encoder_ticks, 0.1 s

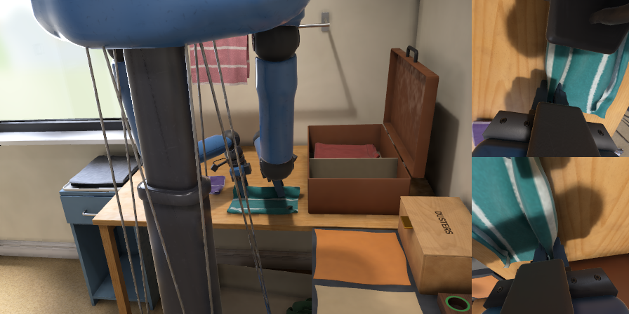R joints -25 5 85 -15 -93 -78, 440 -108 783, 5 -25 -97, 98 22 0, 15. L joints -25 -1 91 9 -84 -54, 410 27 782, 5 -19 -98, -98 -21 -1, 16. Torso joints 733. Base. Camera -895 -507 1516, 85 37 -38, 37 -93 -8
1761,2101,3014,1883,991,1165,15,1767,2042,3087,2146,1094,1436,16,733,0,0,2048

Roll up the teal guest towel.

1763,2104,3012,1883,989,1169,14,1768,2048,3083,2147,1086,1437,15,733,0,0,2048
